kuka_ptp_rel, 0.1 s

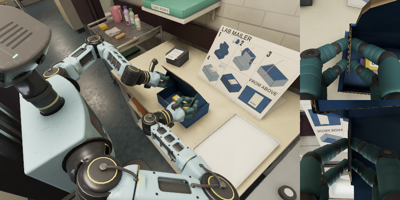R joints 59 40 -95 130 -22 -95 7, 495 -100 130, 98 -7 -19, 8 100 5, 0, tips 18 -7 130, 19 6 131, -19 7 131, -19 -6 131. L joints 90 40 -98 131 -146 89 10, 494 98 145, 77 4 -63, 8 -100 5, 0, tips 18 6 130, 19 -7 130, -19 -9 130, -19 4 130. Torso joints 634. Base. Camera 162 -411 673, 27 63 -73, 81 -56 -17

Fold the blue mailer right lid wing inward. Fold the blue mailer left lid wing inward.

R: PTP_REL {A1 -0.47, A2 0.39, A3 -1.92, A4 -1.00, A5 -3.96, A6 0.73, A7 0.95}
L: PTP_REL {A1 -0.59, A2 0.54, A3 -1.94, A4 1.12, A5 -4.11, A6 -0.15, A7 0.68}
